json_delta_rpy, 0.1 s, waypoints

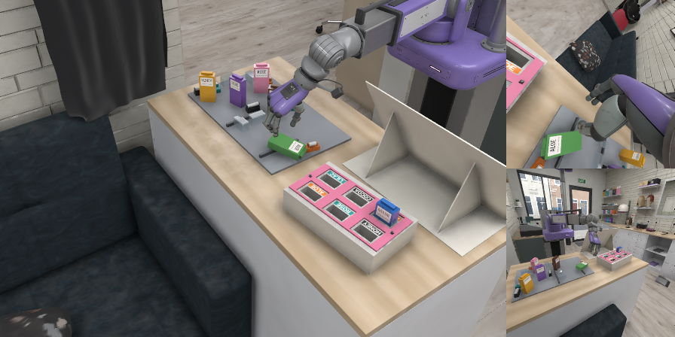R 731 90 1040, -13 -21 -97, 99 -12 -11, 43, tips 15 19 122, 24 77 123, 7 77 123, -8 31 78, -18 32 70. Base. Camera 1454 959 1869, -44 -61 -65, -82 58 1

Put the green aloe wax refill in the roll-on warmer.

{"arm": {"position": {"x": -22.3, "y": -28.4, "z": -26.2}, "rotation": {"roll": -10.3, "pitch": 0.8, "yaw": 14.6}, "grip": 0.68, "thumb": {"thumb_x": 0.0, "thumb_y": -11.0, "thumb_z": 0.0}, "index": {"index_x": 0.0, "index_y": 10.0, "index_z": 0.0}, "middle": {"middle_x": 0.0, "middle_y": 10.0, "middle_z": 0.0}, "ring": {"ring_x": -0.1, "ring_y": -0.1, "ring_z": -0.2}, "little": {"little_x": 0.3, "little_y": 0.2, "little_z": 0.4}}, "base": {"forward": 0.2, "left": -0.2, "turn_left": 0.0}}
